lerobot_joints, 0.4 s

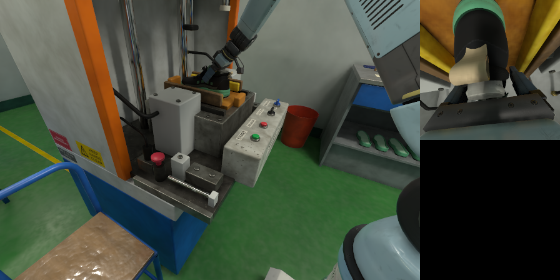R joints 30 42 -8 86 57 38 -87, 895 -408 928, 60 10 -80, -17 99 0, 84. Camera 346 310 1173, 50 -67 -55, -78 -62 5
{"j1.pos": 30.2, "j2.pos": 42.0, "j3.pos": -8.4, "j4.pos": 85.9, "j5.pos": 56.6, "j6.pos": 37.9, "j7.pos": -86.7, "grip.pos": 89}

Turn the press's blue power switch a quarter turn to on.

{"j1.pos": 33.1, "j2.pos": 37.7, "j3.pos": -8.8, "j4.pos": 87.1, "j5.pos": 51.3, "j6.pos": 46.2, "j7.pos": -90.0, "grip.pos": 89}
